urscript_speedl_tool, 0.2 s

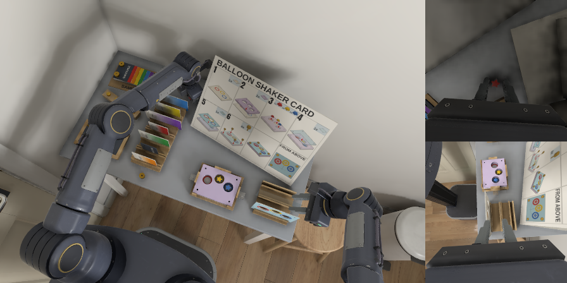R 284 953 163, -47 87 17, 34 0 94, 27. L -35 1094 589, 5 100 4, 56 0 -83, 30. Base. Camera 1109, 4 94 35, 100 -4 0

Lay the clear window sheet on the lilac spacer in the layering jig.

speedl(in_tool([0.000, 0.000, 0.000, 0.00, 0.00, 0.00]), a=5) # right
rq_move(193) # right
speedl(in_tool([0.002, 0.000, 0.001, -0.04, 0.01, 0.00]), a=5) # left
rq_move(255) # left
set_base([0.000, 0.000, 0.00])
